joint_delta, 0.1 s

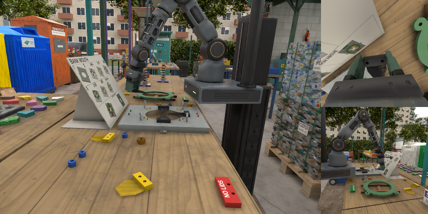R joints -2 31 121 -30 19 65, 482 -17 102, 21 -15 -97, -58 -82 1, 55. Torso joints 589. Base. Camera 485 1105 302, -14 -96 -26, -99 13 3

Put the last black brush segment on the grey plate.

R411491518495485481491 B500500500
